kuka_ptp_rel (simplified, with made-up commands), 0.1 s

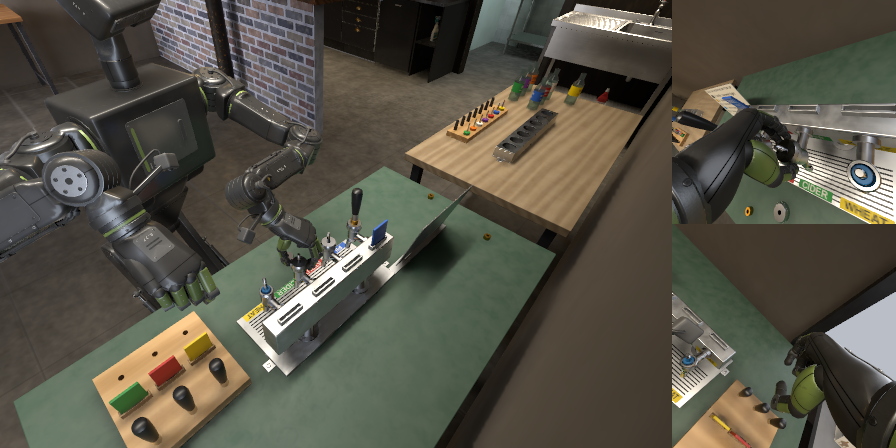R joints 95 64 -69 114 -106 88 -131, 481 -281 1138, 1 1 -100, 100 -2 1, 15, tips 17 26 106, 17 68 108, 6 43 74, -10 41 66, -22 39 59. L joints 74 5 -77 91 37 -111 101, 502 -26 969, 0 -1 -100, -88 -47 1, 35, tips 15 -20 124, 24 -70 125, 6 -69 125, -9 -40 65, -21 -39 59. Torso joints 442. Base. Camera 817 -446 1590, -34 64 -69, 87 49 3

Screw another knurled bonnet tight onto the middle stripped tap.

R: GRIP(15.4)
L: PTP_REL {A1 0.59, A2 0.71, A3 -0.66, A4 0.72, A5 0.75, A6 1.33, A7 -0.79}
L: GRIP(19.2)
SET_base({forward 0.0, left 0.0, turn_left -0.04})
